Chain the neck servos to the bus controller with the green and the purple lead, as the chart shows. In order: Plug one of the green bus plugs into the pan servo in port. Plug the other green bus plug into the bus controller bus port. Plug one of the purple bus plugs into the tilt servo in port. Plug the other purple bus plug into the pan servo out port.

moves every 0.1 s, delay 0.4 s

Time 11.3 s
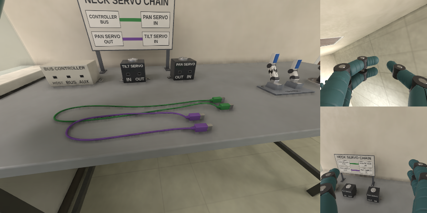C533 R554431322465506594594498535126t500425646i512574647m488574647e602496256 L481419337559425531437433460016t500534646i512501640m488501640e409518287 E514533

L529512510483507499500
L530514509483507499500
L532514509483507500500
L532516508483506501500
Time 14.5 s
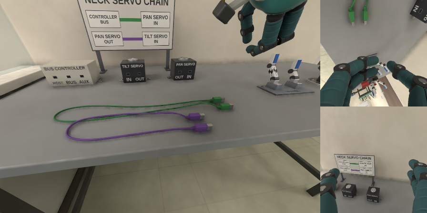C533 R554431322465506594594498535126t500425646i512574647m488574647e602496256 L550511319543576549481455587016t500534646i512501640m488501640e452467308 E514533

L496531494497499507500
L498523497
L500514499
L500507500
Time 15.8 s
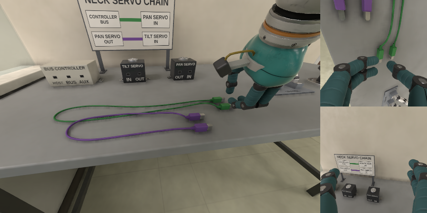C533 R554431322465506594594498535126t500425646i512574647m488574647e602496256 L544537311516589542490459591016t500534646i512501640m488501640e463475305 E514533

L500512504
L500509503
L500506502
L500503502
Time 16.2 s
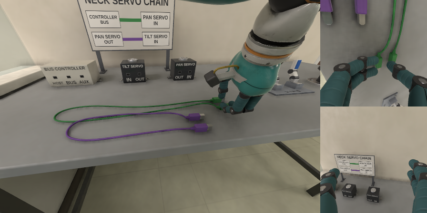C533 R554431322465506594594498535126t500425646i512574647m488574647e602496256 L543543315515590542489459591016t500534646i512501640m488501640e462478305 E514533

Li500499501
Li500497502
L499501500i500496503
Li500495504
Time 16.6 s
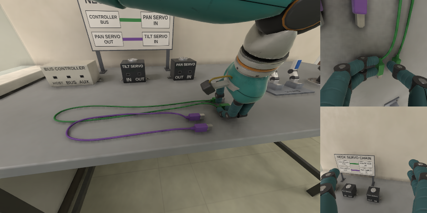C533 R554431322465506594594498535126t500425646i512574647m488574647e602496256 L543547316515590542489459591015t500534646i512502640m488501640e462480304 E514533

Lt500489499i500496502m500503497
Lt500482499i500498501
Lt500480497i500504495
Lt500479495i500504495m500503498
Lt500478493i500506494m500507496
Li500509493m500511494
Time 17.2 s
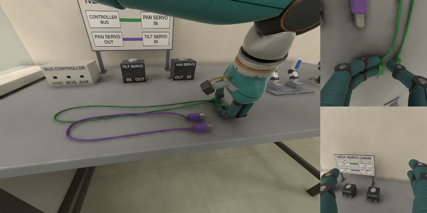C533 R554431322465506594594498535126t500425646i512574647m488574647e602496256 L543548316515589542489459591013t500532646i512502640m488501640e462480304 E514533

Li500512490m500514491
Li500515489m500515491
Lm500515490
hold
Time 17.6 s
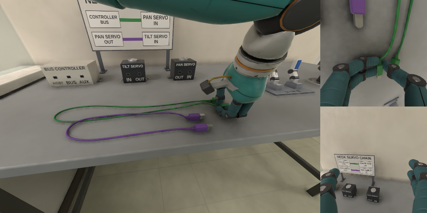C533 R554431322465506594594498535126t500425646i512574647m488574647e602496256 L543547317515589542489459590005t500523646i512501638m488500639e462480304 E514533

hold
L500496500499499500500
L500490500498498499500
L500480501498497496500
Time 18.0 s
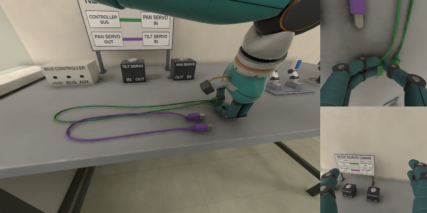C533 R554431322465506594594498535126t500425646i512574647m488574647e602496256 L543547316515589542489459591005t500523646i512502637m488500639e462480304 E514533

L500474502497496494500
L499474504495495493500
L498478506494494492500
L498483508493492491500
